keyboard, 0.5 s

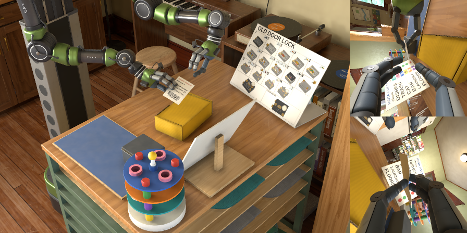R -46 975 1496, 80 0 -60, -16 -97 -20, 0, tips 0 -8 145, 12 5 146, -12 5 147. L 44 945 1566, -55 39 -74, 23 92 31, 27, tips 0 22 146, 12 -21 146, -12 -22 147. Base. Camera 1160, -2 60 80, 100 4 0

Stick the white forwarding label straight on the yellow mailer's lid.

L> a11 f11 s11 k5 q4 j12
